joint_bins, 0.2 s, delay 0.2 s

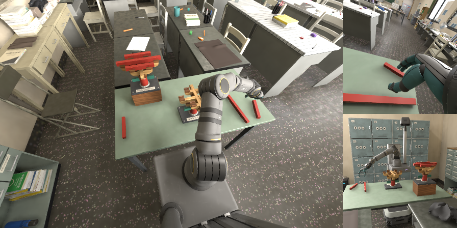R joints 16 60 -55 86 56 19 33, 389 -503 146, 39 -15 -91, -34 -94 0, 46, tips 13 10 105, 18 68 105, 4 69 105. Torso joints 584. Base. Head -15 57. Camera 7 140 763, 53 -14 -84, -26 -97 0

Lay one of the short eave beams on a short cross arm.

153 155 130 88 128 133 134 145 128 128 128 128 128 128 128 128 128 128 128 128 128 128 128
